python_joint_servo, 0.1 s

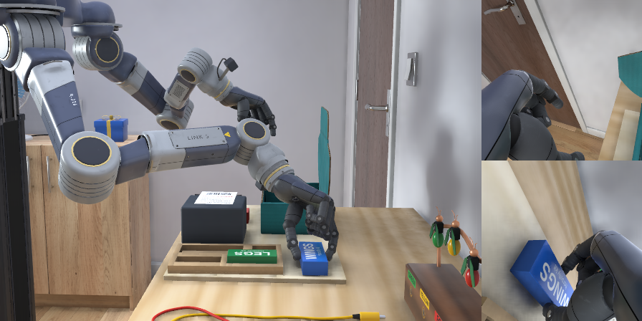R joints 42 48 -76 78 0 -74 23, 601 -314 33, 1 -57 -82, 100 2 0, 23, tips 15 20 124, 15 72 125, 6 45 63, -10 42 56, -22 42 51. L joints 43 55 -78 119 12 -103 95, 503 166 182, 33 -16 -93, -74 -65 -15, 40, tips 15 -9 125, 15 -84 125, 6 -44 75, -10 -40 66, -22 -39 60. Torso joints 573. Base. Camera 524 -1268 347, -5 99 -16, 100 5 0
right.servo_j([0.728, 0.839, -1.330, 1.356, -0.001, -1.284, 0.408])
right.gripper.move(0.023)
right.move_thumb(0.015, 0.020, 0.124)
right.move_index(0.015, 0.072, 0.125)
right.move_middle(0.006, 0.045, 0.063)
right.move_ring(-0.010, 0.042, 0.056)
right.move_little(-0.022, 0.042, 0.051)
left.servo_j([0.743, 0.967, -1.365, 2.069, 0.202, -1.803, 1.662])
left.gripper.move(0.040)
left.move_thumb(0.015, -0.009, 0.125)
left.move_index(0.015, -0.084, 0.125)
left.move_middle(0.006, -0.044, 0.075)
left.move_ring(-0.010, -0.040, 0.066)
left.move_little(-0.022, -0.039, 0.060)
torso.move(0.573)
base.move(0.000, 0.000, 0.000)

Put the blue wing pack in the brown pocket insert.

right.servo_j([0.774, 0.847, -1.333, 1.437, 0.027, -1.295, 0.345])
right.gripper.move(0.008)
right.move_thumb(0.016, 0.033, 0.122)
right.move_index(0.016, 0.061, 0.123)
right.move_ring(-0.010, 0.043, 0.056)
left.servo_j([0.743, 0.967, -1.365, 2.070, 0.201, -1.804, 1.662])
left.gripper.move(0.039)
left.move_thumb(0.015, -0.010, 0.124)
left.move_middle(0.006, -0.043, 0.074)
left.move_little(-0.021, -0.039, 0.059)
